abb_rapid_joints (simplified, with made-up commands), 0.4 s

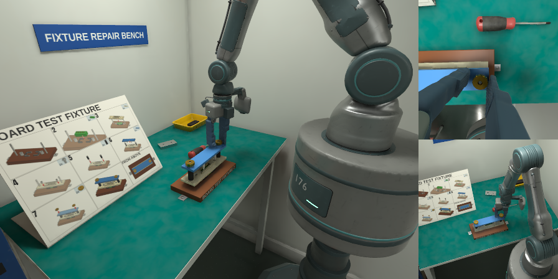R joints 49 33 129 0 18 -160, 298 -312 109, 0 0 -100, -94 -35 0, 38. Torso joints 258. Base. Camera 589 408 483, -29 -85 -43, -95 32 0
MoveAbsJ [49.4,33.1,128.8,0.4,18.0,-160.2], v10, fine, tool0;
g_MoveTo 37.5;
Set_torso [257.6];
Set_base [0.0,0.0,0.0];

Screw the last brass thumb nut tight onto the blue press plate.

MoveAbsJ [49.4,33.2,128.7,0.1,17.9,-161.7], v10, fine, tool0;
Set_base [0.0,-0.1,0.0];
